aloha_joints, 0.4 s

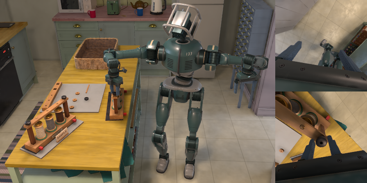R joints 96 58 -80 88 -88 105 -128, 491 -351 198, 1 0 -100, 37 93 0, 38. L joints 116 97 -89 120 -79 115 -126, 288 441 219, 0 1 -100, 48 -87 -1, 110. Torso joints 411. Base. Camera 1982 285 1179, -81 -26 -52, -29 96 -3
[2.028, 1.688, -1.558, 2.094, -1.383, 2.001, -2.191, 1.00, 1.675, 1.011, -1.403, 1.535, -1.528, 1.824, -2.232, 0.34, 0.411, 0.000, 0.000, 0.000]

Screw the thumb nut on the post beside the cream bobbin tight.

[2.028, 1.689, -1.558, 2.095, -1.383, 2.001, -2.191, 1.00, 1.661, 1.008, -1.384, 1.534, -1.538, 1.835, -2.763, 0.16, 0.411, 0.000, 0.000, 0.000]
